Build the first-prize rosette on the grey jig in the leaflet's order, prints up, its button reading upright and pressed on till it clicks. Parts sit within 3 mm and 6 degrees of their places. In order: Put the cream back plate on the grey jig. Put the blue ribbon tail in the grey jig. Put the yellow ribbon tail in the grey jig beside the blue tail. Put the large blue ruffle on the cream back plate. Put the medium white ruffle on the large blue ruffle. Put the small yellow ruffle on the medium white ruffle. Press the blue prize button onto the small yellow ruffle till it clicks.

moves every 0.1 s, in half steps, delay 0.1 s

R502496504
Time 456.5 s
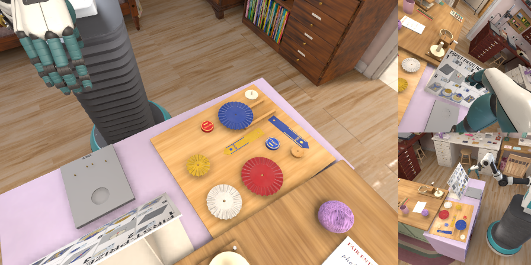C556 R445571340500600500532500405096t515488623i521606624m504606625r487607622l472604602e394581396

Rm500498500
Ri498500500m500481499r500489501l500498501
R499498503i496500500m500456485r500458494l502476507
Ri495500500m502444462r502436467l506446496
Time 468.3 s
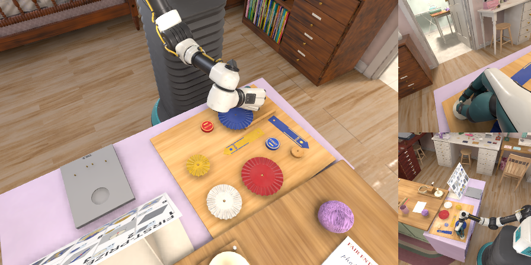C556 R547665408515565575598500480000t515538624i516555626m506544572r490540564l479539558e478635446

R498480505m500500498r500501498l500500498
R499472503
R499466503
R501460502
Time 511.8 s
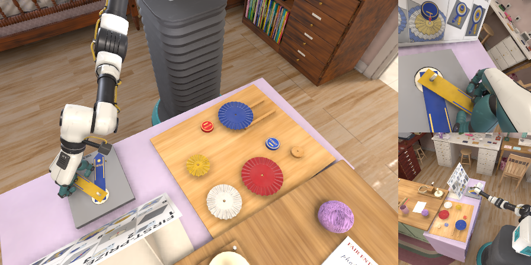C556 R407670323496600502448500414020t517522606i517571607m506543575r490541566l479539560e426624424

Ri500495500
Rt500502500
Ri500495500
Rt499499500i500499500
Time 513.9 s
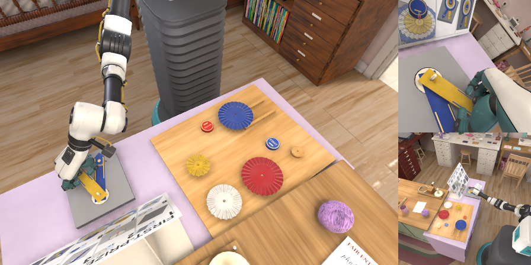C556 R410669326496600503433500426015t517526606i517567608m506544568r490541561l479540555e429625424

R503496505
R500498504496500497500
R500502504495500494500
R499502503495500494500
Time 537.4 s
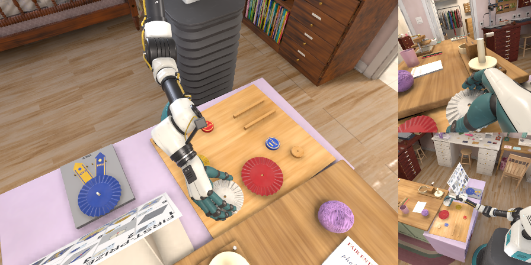C556 R516653307576563486496482402079t517497626i521587626m504595626r487601621l472594607e466627418

hold
Rt498507501r500498500l501500500
Ri500501500m499497500l502500500
R502494504t498507501r500499500
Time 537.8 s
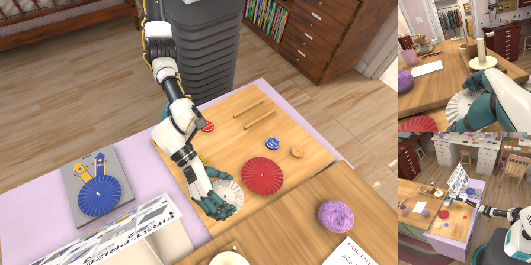C556 R516653307576563486496482402079t516496625i521587626m505594626r487601621l472594608e466627418

Rt498506501r500498500
Rl501500500
hold
Rt498507501r501497501
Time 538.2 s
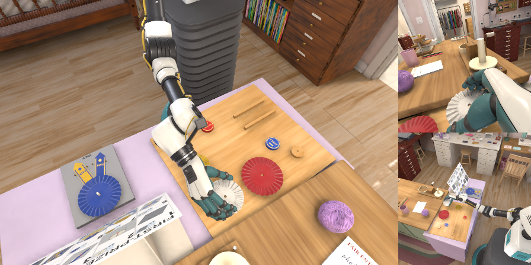C556 R516653307577563486496482402080t516496625i521588626m504594626r487601621l472595607e466627418

Rt499508501i500499500
R499494507
R487488520500502500500r500498500
R471482536t499506501
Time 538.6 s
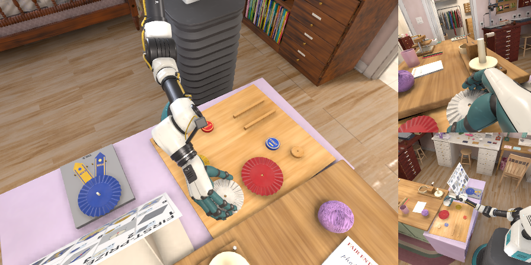C556 R515652308576563486496482402079t516497625i521587626m504594626r487601621l472595607e465628419

R449472559500504500500t499505501i500501500
R430466575499504498500t499504501
R414466584501504497500i500502500m500498500
R405470584501504497500t499505501i500501500
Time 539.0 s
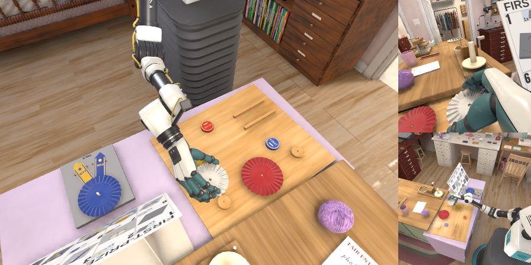C556 R502647321576563483493482402080t516496625i521588626m504594626r487601621l472595607e447638431

R405478574501506497500t499508501i500499500m500497499r501497501l500499500
R410488557501506497500t500510501i500498500
R431502527500506496500m500496499
R451510500500504496500t498509501r500498500l501498501
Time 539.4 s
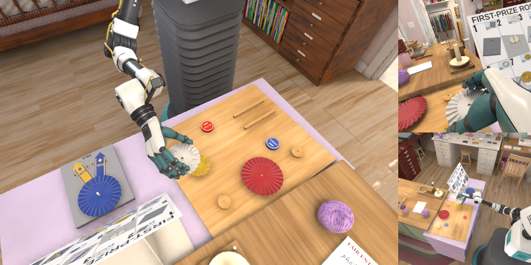C556 R484645332576561480488483402079t518497625i521587626m504594625r487601622l472593608e423635441

R450500480t497506501i500501500m500497500r500499500
R432484475t496504500i500502499m500498500
R404480472500504500500t496502500i500503499l502500500
R387490469500508500500t497501500i500503500m500499500
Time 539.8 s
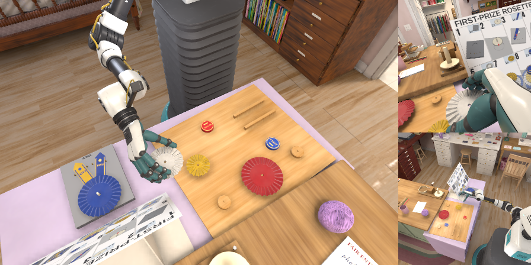C556 R471644327577560479486483402080t516496625i521589625m505594625r487601621l472593608e413626439

R376502465498514501500t499501500i500503500l502500500
R379514466496518502500t500501500l501500500
R379528468496520500500t500501500l499500500
R387536469496520500500t500500501i500501500
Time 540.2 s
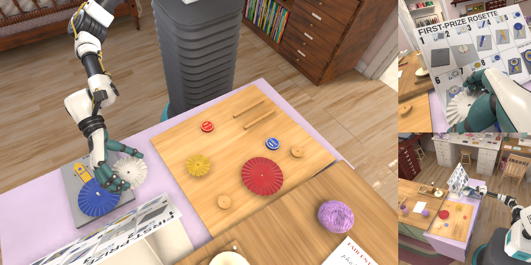C556 R449646320574560471477482404083t515495624i521591626m505594625r487601621l473594607e406618438

R403542474496518502500
R421544481496516502500l501499500
R446538486498512501500t499503501i500499500l501499500
R467528492498510501500t499508501i500497500m500498500r501499500l501498501
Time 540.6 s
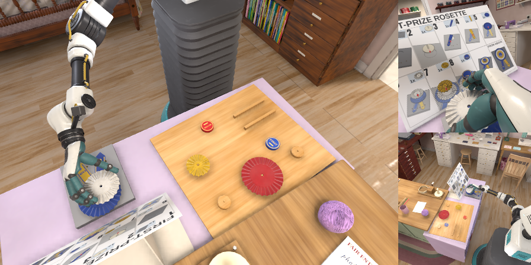C556 R428656314570559460465479408086t516492624i521592626m505593625r487600622l473591608e407616435

R486514498t499513502i500495500m500497500r501498500
Rt499513502i500495500
Rt499509501i500497500l500499500
Rt498505501i500501500m500497500l501500500
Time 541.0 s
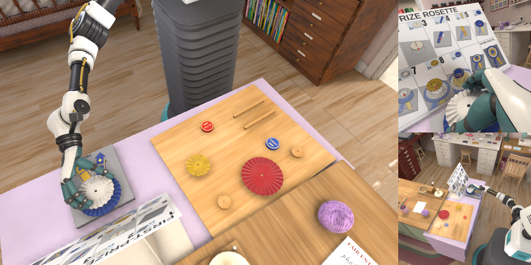C556 R426659313569559458463479409079t517496625i521587626m504594625r488600621l472592608e408617434

Rt498503500m500498500l501498501
Rt498502500i500503500l501497501
R504494503t498501500r500498500l501497501
Ri500502500
R504494503t498501500
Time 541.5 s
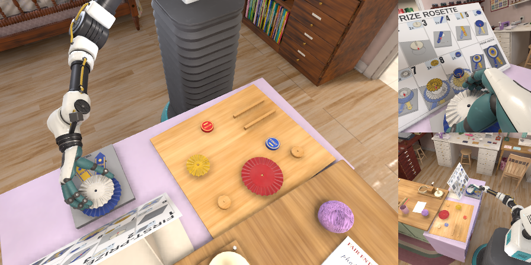C556 R426659313569559458463479409083t516494624i521590626m504593625r488599621l472591609e408617434

Rt499502501l500499500
Ri500501500
hold
Rt500504501r500498501l500499500
